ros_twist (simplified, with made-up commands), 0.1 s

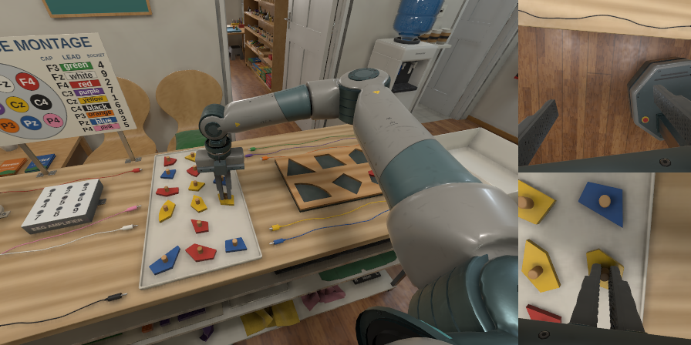R 613 -186 31, 0 0 -100, -37 -93 0, 12. L 390 411 228, 0 0 -100, 0 -100 0, 128. Base. Head -29 41. Camera 128 -40 557, 66 -37 -66, -48 -88 0

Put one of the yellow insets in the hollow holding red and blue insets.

right_twist: {linear: {x: -0.008, y: -0.025, z: 0.088}, angular: {x: -0.01, y: 0.02, z: 0.18}}
right_gripper: {position: 0.007}
left_twist: {linear: {x: 0.000, y: 0.000, z: 0.000}, angular: {x: 0.00, y: 0.00, z: 0.00}}
left_gripper: {position: 0.128}
cmd_vel: {linear: {x: 0.000, y: 0.000}, angular: {z: 0.00}}
head: {pan: 0.00, tilt: 0.00}
